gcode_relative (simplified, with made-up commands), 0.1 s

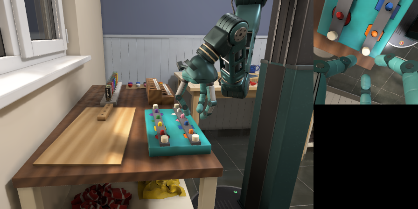R 334 246 942, 1 -5 -100, -100 7 -2, 36, tips 0 -27 152, 23 13 152, -23 13 152. Base. Camera 517 827 1154, -10 -95 -31, -99 11 1

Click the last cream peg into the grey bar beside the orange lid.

M2
